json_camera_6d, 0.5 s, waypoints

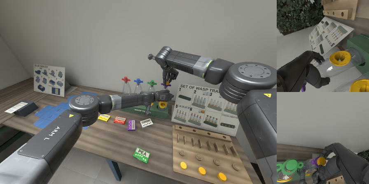R 190 -65 657, 0 81 59, 72 -41 56, 21, tips 13 29 124, 24 64 125, 7 65 125, -10 43 56, -22 42 50. L 189 21 712, 25 -23 94, -96 -16 22, 53, tips 15 -14 124, 24 -82 126, 6 -80 125, -10 -43 56, -22 -41 51. Base. Head 0 36. Camera 645, 0 -80 -59
{"right": {"position": [0.190, -0.065, 0.657], "rotation": [-0.697, -0.423, 0.579, 0.717, -0.411, 0.563], "gripper": 0.021, "thumb": [0.013, 0.029, 0.124], "index": [0.024, 0.064, 0.125], "middle": [0.007, 0.065, 0.125], "ring": [-0.010, 0.043, 0.056], "little": [-0.022, 0.042, 0.050]}, "left": {"position": [0.189, 0.021, 0.712], "rotation": [-0.100, 0.960, 0.262, -0.962, -0.161, 0.221], "gripper": 0.053, "thumb": [0.015, -0.014, 0.124], "index": [0.024, -0.082, 0.126], "middle": [0.006, -0.080, 0.125], "ring": [-0.010, -0.043, 0.056], "little": [-0.022, -0.041, 0.051]}, "base": [0.000, 0.000, 0.000], "head": [0.002, 0.627]}

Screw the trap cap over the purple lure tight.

{"right": {"position": [0.189, -0.066, 0.657], "rotation": [-0.428, -0.534, 0.729, 0.904, -0.250, 0.347], "gripper": 0.007, "thumb": [0.022, 0.061, 0.111], "index": [0.022, 0.048, 0.120], "middle": [0.005, 0.050, 0.118], "ring": [-0.010, 0.043, 0.056], "little": [-0.021, 0.041, 0.051]}, "left": {"position": [0.188, 0.021, 0.712], "rotation": [-0.094, 0.960, 0.262, -0.964, -0.153, 0.217], "gripper": 0.039, "thumb": [0.019, -0.044, 0.117], "index": [0.023, -0.065, 0.124], "middle": [0.006, -0.066, 0.121], "ring": [-0.010, -0.044, 0.056], "little": [-0.021, -0.041, 0.051]}, "base": [0.000, 0.000, 0.000], "head": [0.004, 0.629]}
